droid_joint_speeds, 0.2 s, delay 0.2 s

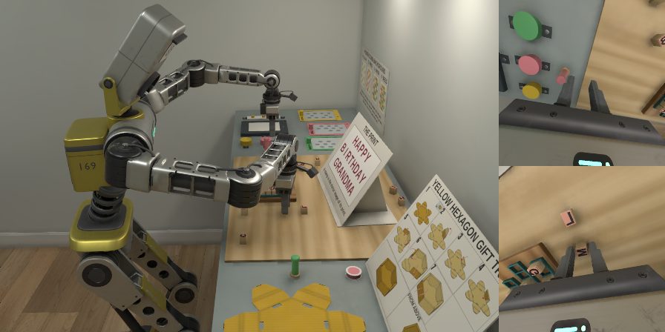R joints 80 18 -84 80 -100 91 80, 490 -54 33, 0 0 -100, -33 -95 0, 28. L joints 107 51 -116 67 -75 83 5, 530 397 106, 0 0 -100, -14 -99 0, 28. Torso joints 358. Base. Camera 223 -1328 790, 11 90 -43, 99 -14 -3

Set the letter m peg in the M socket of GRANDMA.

[0.00, 0.00, 0.00, 0.00, 0.00, 0.01, 0.00, 0.87, 0.00, 0.00, 0.00, 0.00, 0.00, 0.00, 0.00, 0.74, 0.000, 0.000, 0.000, 0.00]
